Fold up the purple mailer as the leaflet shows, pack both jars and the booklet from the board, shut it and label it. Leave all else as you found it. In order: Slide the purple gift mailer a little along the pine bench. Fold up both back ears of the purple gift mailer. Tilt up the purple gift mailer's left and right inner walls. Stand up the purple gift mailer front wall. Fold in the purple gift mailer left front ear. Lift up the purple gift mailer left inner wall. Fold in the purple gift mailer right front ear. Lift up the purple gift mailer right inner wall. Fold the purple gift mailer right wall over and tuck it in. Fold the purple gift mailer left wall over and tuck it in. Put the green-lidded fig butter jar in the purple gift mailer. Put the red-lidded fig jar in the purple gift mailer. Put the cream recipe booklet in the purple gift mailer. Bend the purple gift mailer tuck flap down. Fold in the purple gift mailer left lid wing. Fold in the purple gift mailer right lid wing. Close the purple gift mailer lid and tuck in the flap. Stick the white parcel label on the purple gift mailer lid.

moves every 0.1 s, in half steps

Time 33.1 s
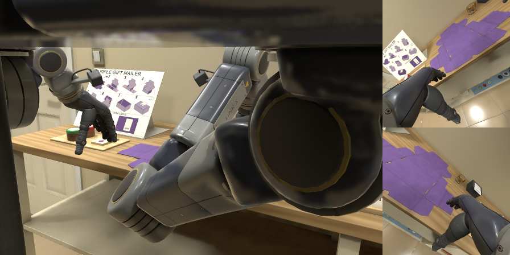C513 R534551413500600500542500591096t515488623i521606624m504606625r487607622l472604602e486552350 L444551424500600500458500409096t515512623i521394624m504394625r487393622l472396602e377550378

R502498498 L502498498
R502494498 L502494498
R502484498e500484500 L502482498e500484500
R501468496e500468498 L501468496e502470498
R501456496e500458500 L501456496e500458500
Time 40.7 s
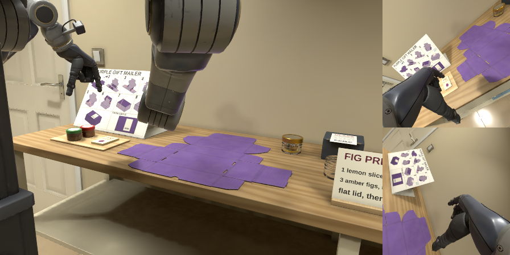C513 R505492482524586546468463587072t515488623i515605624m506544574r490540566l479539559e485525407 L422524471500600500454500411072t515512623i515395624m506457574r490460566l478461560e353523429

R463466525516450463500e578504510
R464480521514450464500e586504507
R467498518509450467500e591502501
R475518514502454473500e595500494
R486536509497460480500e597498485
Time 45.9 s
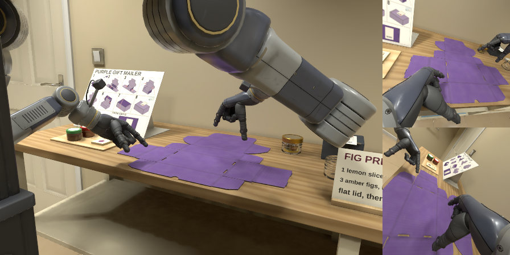C513 R532553470488598513433483572072t515488623i515605624m506544574r490540566l479539559e562520371 L464563457571561466467485407072t515512623i515395624m506457574r490460566l478461560e388556383

L616470471509532475500e581520522
L611456476515532476500e579514531
L607446481521532477500
L600440487526532480500e569506550
L590436491531532483500e563500559
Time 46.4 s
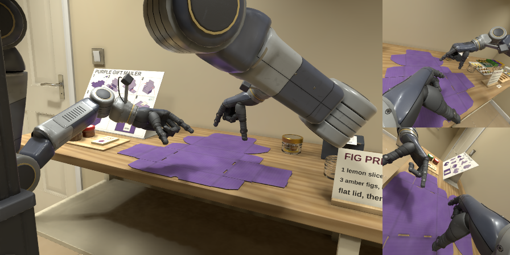C513 R532553470488598513433483572072t515488623i515605624m506544574r490540566l479539559e562520371 L495551451570552452439509421072t515512623i515395624m506457574r490460566l478461560e409559393

L578434498536530485500e555494567
L570436500538530489500e546490573
L558442503541528492500e537484578
L546450504542528496500e527480580
L538462503543528500500e517474582
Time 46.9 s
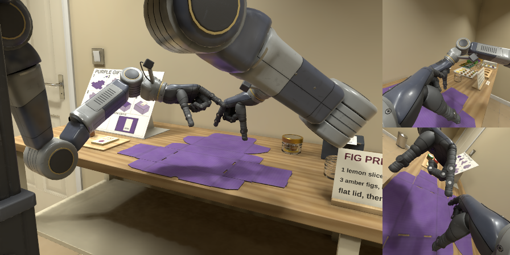C513 R532553470488598513433483572072t515488623i515605624m506544574r490540566l479539559e562520371 L514535451561565454422539452072t515512623i515395624m506457574r490460566l478461560e421556413

L528474504542528505500e509470582
L517484504541528509500e502466580
L511494502540528511500e494464578
L504502499536528512500e488460573
L499506496529530510500e483460568
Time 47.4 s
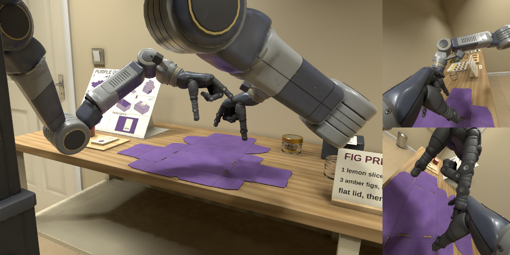C513 R532553470488598513433483572072t515488623i515605624m506544574r490540566l479539559e562520371 L518533453543584468410543492072t515512623i515395624m506457574r490460566l478461560e420546435

L496510493523530509500e482458562
L492512492516526508500e478458556
L490514492512524507500e477456551
L485518499508520508500e476456547
L482520510506514507500e473458541
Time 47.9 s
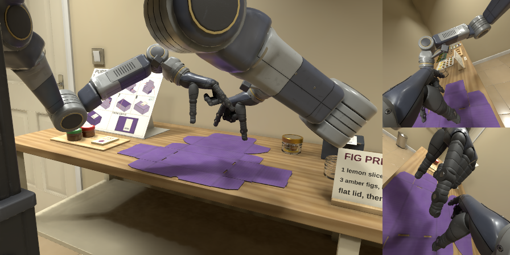C513 R532553470488598513433483572072t515488623i515605624m506544574r490540566l479539559e562520371 L516537452529592473408534520072t515512623i515395624m506457574r490460566l478461560e414535450

L479522525508508506500e470460538
L474522539508502506500e467458534
L469524552510498506500e464460529
L464526564512494506500e460462524
L459528571512490506500e459466518
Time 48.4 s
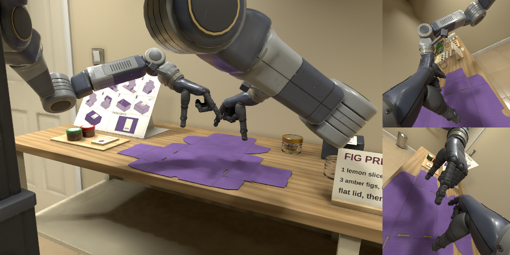C513 R532553470488598513433483572072t515488623i515605624m506544574r490540566l479539559e562520371 L508545465522596481407527524072t515512623i515395624m506457574r490460566l478461560e404524458

L456526574512486506500e460468513
L455522570512486506500e463472511
L455520564512488506500e469474509
L459516555512490506500e475478506
L467512545509490504500e481482505
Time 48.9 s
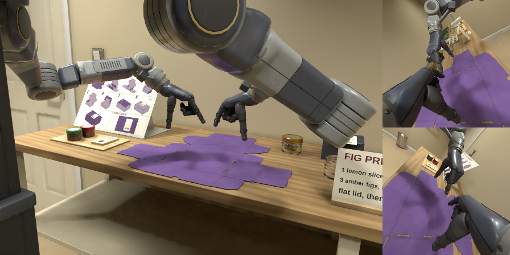C513 R532553470488598513433483572072t515488623i515605624m506544574r490540566l479539559e562520371 L496551485519598493403520515072t515512623i515395624m506457574r490460566l478461560e393517461

L475510533507492504500e486488503
L482504521505496503500e492492502
L490502509
hold
hold
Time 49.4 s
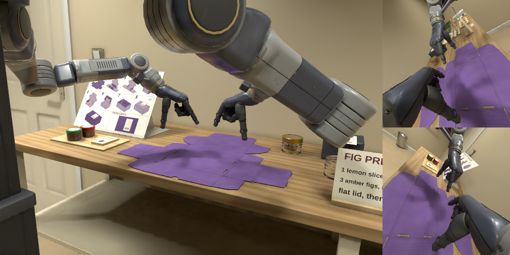C513 R532553470488598513433483572072t515488623i515605624m506544574r490540566l479539559e562520371 L492553490517598497402517512072t515512623i515395624m506457574r490460566l478461560e391515461

hold
hold
hold
L499496496
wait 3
R500506498t500501500i500498501 L499506496t500499500i500503501
R500536498t500509502i500485502 L499536496t500491501i500513501
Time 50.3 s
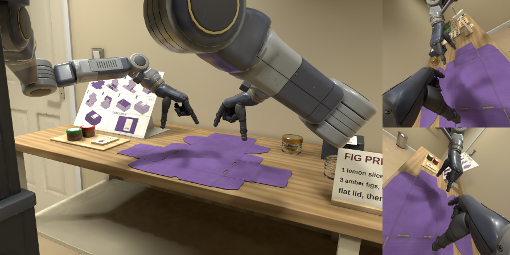C513 R532553470488598513433483572071t515488623i515605624m506544574r490540566l479539559e562520370 L492553490517598497402517512071t515512623i515395624m506457574r490460566l478461560e391515461

R500564498t500513501i500483499 L498564499t500487501i500516499
R500554498t500514499i500487496 L500552498t500487499i500513495
R498524499t500511494i500489485 L500526498t500488493i501513484
R499508496t500511488i501489484 L500510498t500487486i501511485e500498502
R499506496t500511485i501491489 L498506499t500489485i501509490e500496502
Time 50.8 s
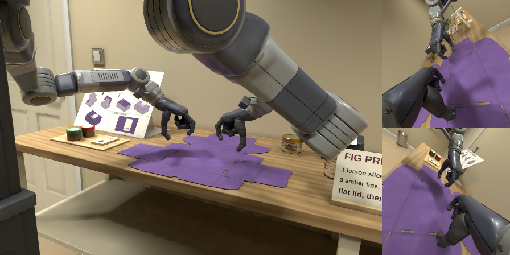C513 R532564470488598513433483572037t516509618i515579611m506544574r490540566l479539559e559526370 L493564490517598497402518512036t516490617i516422611m506457574r490460566l478461560e392520459

R500506498t501512488i502491496 L498504499t501489489i501509497
R498506499t501512494i501489500 L500504498t501488495i501511499
R500506498i501495500 L500506498i500505500
R500506498t501509499i500495500 L500506498t501493500i500502500
R500506498t500502498i501495497m500500499r500500499 L499506496t500499499i501505498m500500499r500500499l501500499
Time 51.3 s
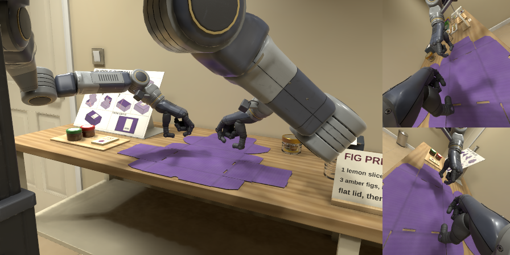C513 R532566470488598513433483572015t517525607i517567608m506544574r490540566l479539559e558526370 L492566490517598497402517512015t517474607i517432608m506457574r490460566l478461560e392521458

R500506498t500496500i500498500m499500500r500499500 L499506496t500504500i501503500m500500501r500500501l501500500
R500506498t501500500m500500501r500499500 L498506499t500499500i500501500m500500501
R500506498m500500501r500500501 L498506499
R500506498t500504500r500501500 L500506498t501496500
R498504499t500506498i501493497m500500499r500501499 L500506498t501494498i501507498m500500498r500500498l500500499
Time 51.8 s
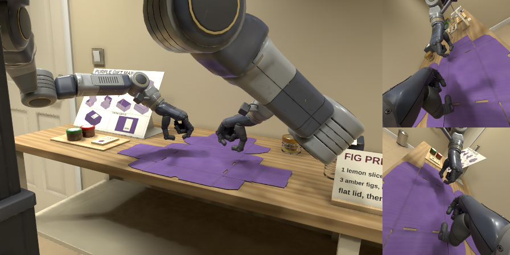C513 R532568470488598513433483572012t518527606i517565608m506543574r490540566l479539559e557527370 L492568490517598497402517512012t517473606i517435608m506457575r490460567l479461560e392522458

R498504499t501512495i503487493m500500497r500500497l500500497 L500506498t500498500i500501500m500500499r500500499l500499500
R500506498t500500501i500501500m500501500r499500500l500499500e503496503 L500506498t500496499i500504499m500500499r500500499l500500499
R499506496m500500501r500500501l500500501 L500506498t500502501i500497501m500500501r500500501l500500501
R499506496 L500506498
R500506498 L500506498
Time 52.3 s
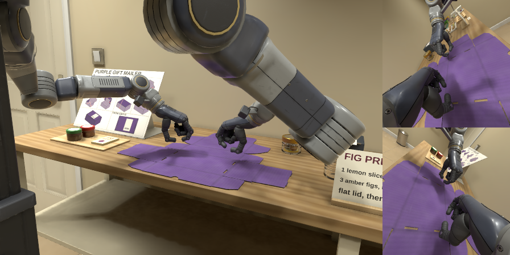C513 R532570470488598513433483572009t518530607i518564607m506543574r490540566l478539559e558527369 L492570490517598497402517512009t518470606i518436607m506457574r490460566l479461560e392523457

R500506498t500499500 L498506499
R498506499 L498506499
R498506499 L500506498
R500506498 L499504496
R500506498 L499504496
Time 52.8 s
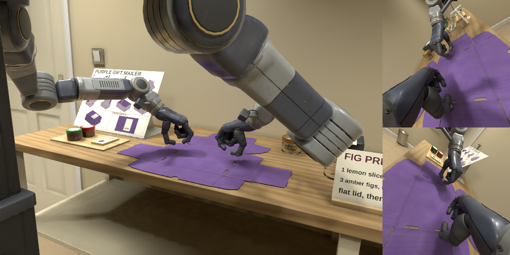C513 R532572470488598513433483572010t517529607i518565607m506543574r490540566l478539559e557528369 L492572490517598497402518512010t518471607i518435608m506457574r490460566l479461560e393524457

R500506498 L500506498
R500506498 L500506498
R500506498 L500506498
R498506499 L498506499
R498506499 L498506499
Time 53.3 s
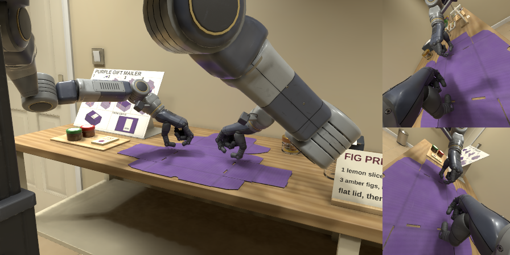C513 R532574470488598513433483572010t517529607i518565607m506543574r490540566l478539559e556529369 L492574490517598497402517512010t518471607i518435608m506457574r490460566l479461560e393525456

R500504498 L500506498
R500502498
hold
hold
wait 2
R497498497
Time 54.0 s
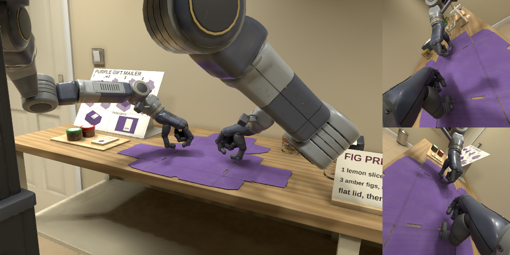C513 R532575470488598513433483572010t517529607i518565607m506543574r490540566l478539559e556529369 L492575490517598497402517512010t518471607i518435608m506457574r490460566l479461560e393525456

R497498495
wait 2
R500498498
hold
R500500500 L500502498
R500504500 L500506500
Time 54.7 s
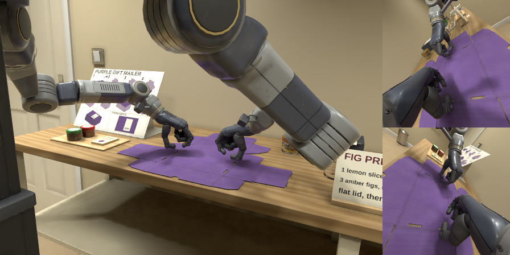C513 R532575470488598513433483572010t517529607i518565607m506543574r490540566l478539559e556530369 L492575490517598497402517512010t518471607i518435608m506457574r490460566l479461560e393525456

R500508500 L500508500
R500510500 L500508500
R500508500 L500508502
R500508500 L500508502
R500508500 L500508500
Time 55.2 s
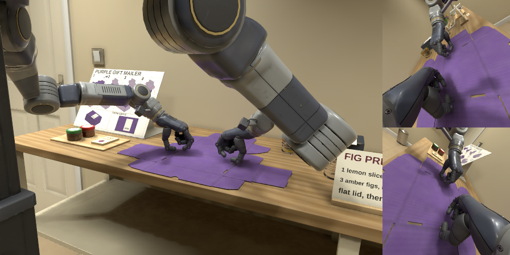C513 R532578470488598513433483572010t517529607i518565607m506543574r490540566l478539559e555530370 L493578491517598497402517512010t518471606i518435608m506457574r490460566l479461560e395526455

R500508500 L500510498
R500508498 L500510498
R500510498 L500508498
R500510498 L500508498e502498501
R500498498 L500498498e504500501
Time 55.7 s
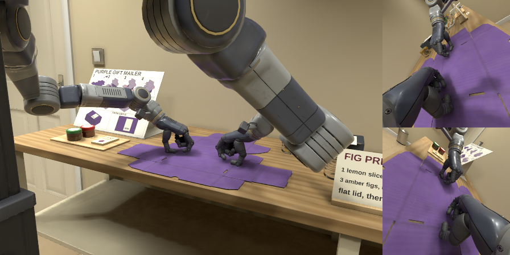C513 R533580470488598513433483572010t517529606i518565607m506543574r490540566l478539559e554531370 L493580491517598498402517512010t517471606i518435608m506457574r490460566l479461560e395527455

hold
hold
hold
hold
hold
R498502499 L497504497
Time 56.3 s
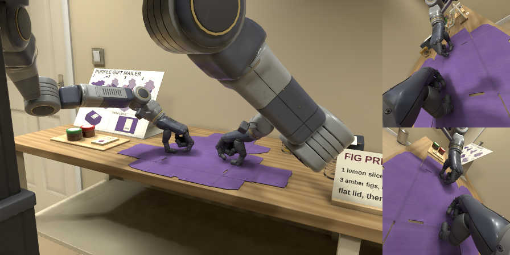C513 R533580470488598513433483572010t518529606i518565607m506543574r490540566l478539559e554531370 L493580491517598497402517512010t518471606i518435608m506457574r490460566l479461560e396527455

R497506497 L497508495
R490506482 L490508482
R480506468 L482506467
R474506461 L476506460
R474504459 L476506458
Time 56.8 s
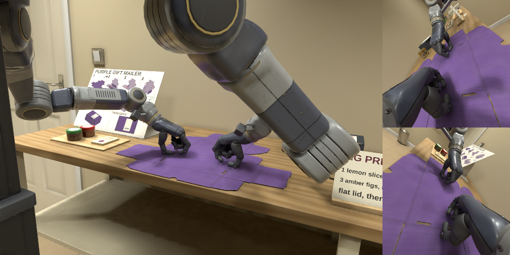C513 R529580464489599513433483572009t516530606i518565607m506543574r490540566l478539559e554534365 L489580485517598498402517512009t516470605i518435608m506457574r490460566l479461560e391530452

R474504459 L476506458e468512479
R476504460t503498501 L476506458t503502502e468510479
R476504460 L476506458t503503502e470512476
R477504464t503498502 L476506460e472514476
R484504477 L484506475t503504502
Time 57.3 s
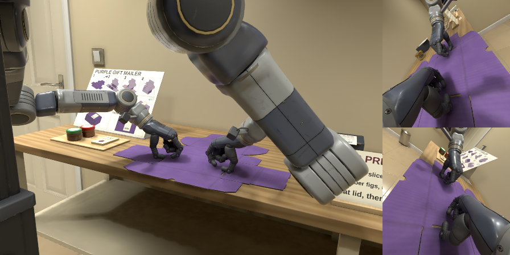C513 R524580456489599513433483572010t517530606i518565607m506543574r490540566l478539559e552538355 L484580476517598498402517512009t516470606i518435608m506457574r490460566l479461560e382532447

Lt503504502
Rt502498501 Lt503504502
R497506497t502497501
hold
Rt502497502
R494506493 L496506493
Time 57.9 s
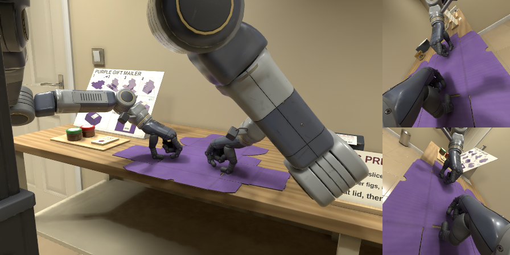C513 R523580455489599513433483572010t518529606i518565607m506543574r490540566l478539559e552538355 L483580475517598498402517512009t518470606i518435608m506457574r490460566l479461560e382532446

R487506480 L489506480
R480506468e494510473 L480508468t502504502
R476506460t502497502e490512467 L476508460
R476506460e485514464 L476506460
R474506461 L476506460
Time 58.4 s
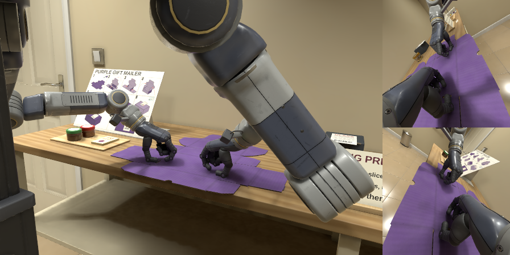C513 R519580447489599513433483572010t518529606i518565607m506543574r490540566l478539559e550541348 L479580467517598498402517512010t518471606i518435608m506457574r490460566l479461560e376534441

R477506464 L479508464t502504502
R484504475499502502500 L486508477
hold
R497506497500500500500 L497508495
Rt501497502 Lt502504503
R502502500 L496504501
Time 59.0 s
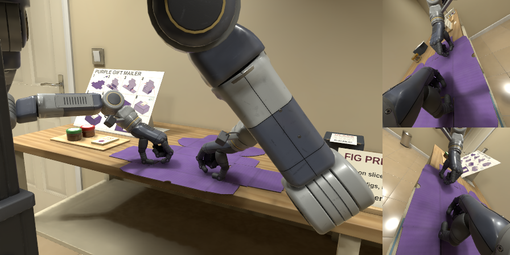C513 R516580443489599513434483573010t518529606i518565607m506543574r490540566l478539559e548543343 L477580464517598498402517512010t517471606i518435608m506457574r490460566l479461560e374536438

R517488512 L499492521
R537472528500502500500 L499478548500498500500
R557474540500504500500t499500500 L499476568500496500500t500501500e515474538
R570490543500504500500t499502498 L498486579500494502500t498498498e519474539
R576498546500504500500 L497494583500494502500t498497498e525478535
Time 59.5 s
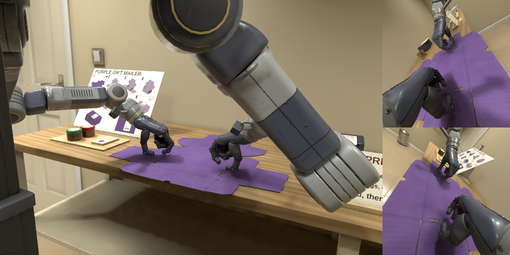C513 R528576451489599512435483574012t518527608i518565607m506543574r490540566l478539559e554537351 L477577478516599498402516510013t519474608i518435608m506457574r490460566l479461560e377531445

R576498546500504498500 L497496583500494500500e531480534
R576498546500504498500 L497498583502492500500e532480533
R576498544500504498500 L495500583502492501500
R569500541500506498500 L495502577500494502500
R560506537 L496506563500496502500
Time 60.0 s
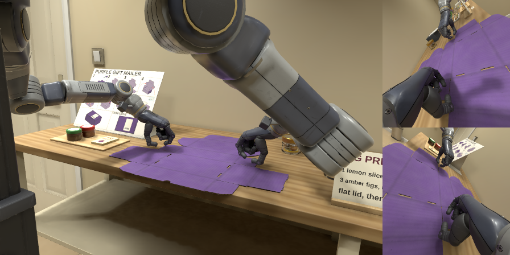C513 R547576463490599512437485576011t518528606i518565607m506543574r490540566l478539559e558529365 L476576499515599499401515504011t517472607i518435608m506457574r490460566l479461560e386525454

R536520520 L498518535
R509528502 L498526511
R492520492e498504499 L498518492
R483506488 L499506480
R481498482 L498500474
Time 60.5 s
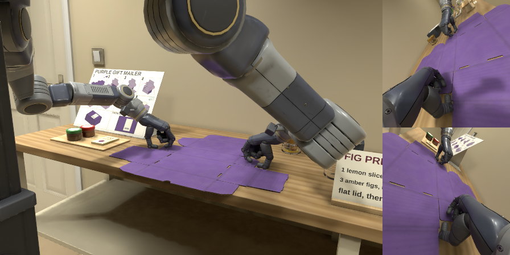C513 R552581466491599512438485577011t518528606i518565607m506543574r490540566l478539559e557529367 L476581504515599499401515503010t517471607i518435608m506457574r490460566l479461560e389526454

R480500478 L496500472
R481500474500502500500t500501500 L489500472e479504489
R480500468 L484500469
R480500466 L484500467t501499499
R483500469 L484500469
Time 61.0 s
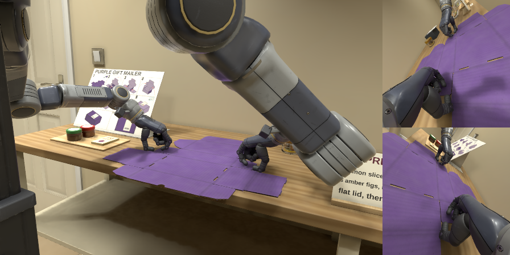C513 R547581459491599512439485578010t517529606i518565607m506543574r490540566l478539559e557533359 L473581497514599500401514503011t516472607i518435608m506457574r490460566l479461560e382529450

R487500480 L491500479t502499499
Lt502499500
R498500499
Rt502501500
R500500500 L500500500
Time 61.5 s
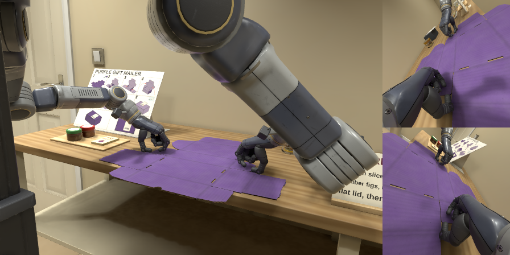C513 R546581456491599512439485578011t517529607i518565607m506543574r490540566l478539559e556534356 L471581495514599499401514503011t517472607i518435608m506457574r490460566l479461560e381529448

R505500505 L499500504
R510500508 L500500510
R504500509 L506500507
R495500505500500500500 L510500498
R488500503t499500500 L510500491t500499500
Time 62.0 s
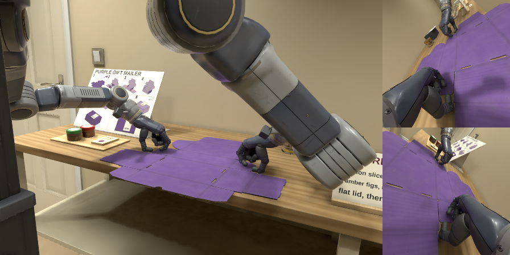C513 R547581458491599512439485578011t518528607i518565607m506543574r490540566l478539559e556533358 L472581496514599499401514503011t518472607i518435608m506457574r490460566l479461560e382529449

R484498504 L514498489
R483484506 L514484491t500498499
R483470506t502503498e512486506 L516470490t501497498e498486511
R479460507 L520460487e499482513
R471456509t503505496 L525456482t503494496e503484514
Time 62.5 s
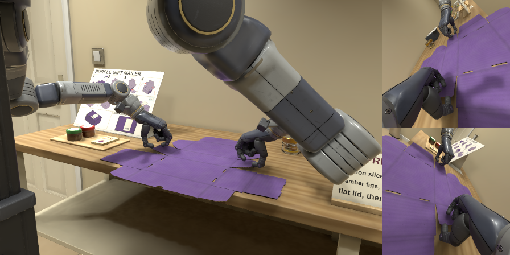C513 R546576459492599511439486578014t515525609i518565607m506543574r490540566l478539559e558531359 L474576496514599500401514503013t515474608i518435608m506457574r490460566l479461560e381527451

R459456516t504506496 L535456475t504494496e510484516
R449462520t504506496 L545462471t504494496e516486517
R444476523 L552474469500500498500t505495498e522492515
R444488525502500501500t504503500 L555486471499500496500e523498511
R446502523508500506500t503501502 L552502469500500492500t503499502e523512501
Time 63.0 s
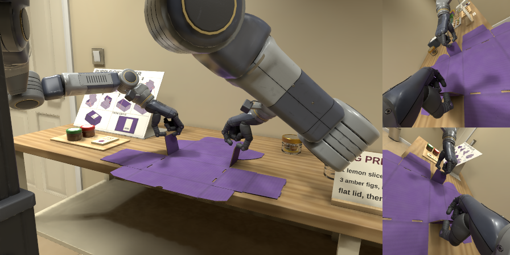C513 R535566465491599512439485578007t518532602i518565607m506543574r490540566l478539559e559528364 L485566490516599499401516503006t518467602i518435608m506457574r490460566l479461560e385523455

R447516521511500510500t502499503 L548518470501500485500t502501503e520528489
R451530520511500510500t501497504 L545530471499500486500t501503504
R455536519512500507500t500497503 L542534476499500486500t500504503
R466542514512500507500t500497502 L530542481501500485500t499503503
R477546507510502508500t499497502 L520548487501500487500t498503502
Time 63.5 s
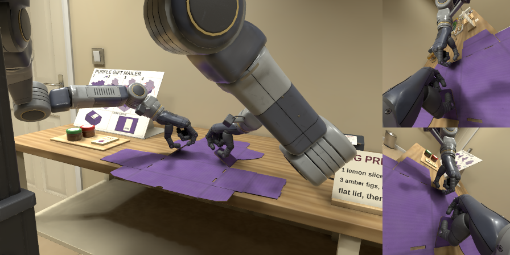C513 R522574471482596522440472575009t520530606i518565607m506543574r490540566l478539559e552536365 L497574484528596499404528503009t520470606i518435608m506457574r490460566l479461560e390532450

R488532503 L510532491
R496512499502500501500t499498501 Lt498502501
Rt499499501
Rt498499501
R500492500 L498494500
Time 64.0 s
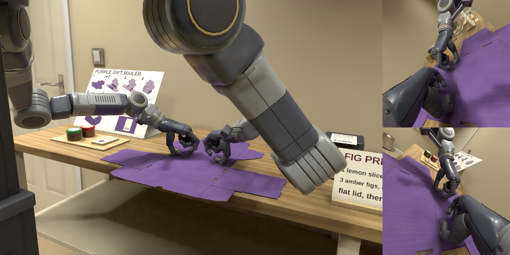C513 R521578471480595524441469575010t518529607i518565607m506543574r490540566l478539559e549539364 L499578482531595499405531503010t518471607i518435608m506457574r490460566l479461560e392535448

R503462497t498499500 L496462501500500498500e490484511
R507428494 L492426502e484470520
R510414491 L488414501e483464523
R513420485 L478420501t500500499e480468519
R532450460497502497500t501501500 L447450502501502504500t500499499e464480502
